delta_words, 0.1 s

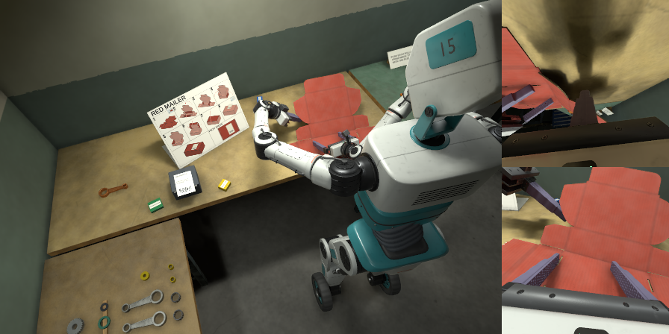R 297 1077 953, -30 51 81, 94 -1 35, 127. L 167 1037 1060, 71 62 33, -42 -1 91, 0. Base. Camera 1895, -6 80 60, 100 7 0

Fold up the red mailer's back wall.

R down 14 near 6 tipnear 3 ccw 1 tipright 1 open 1 L down 3 tipaway 0 B500500500
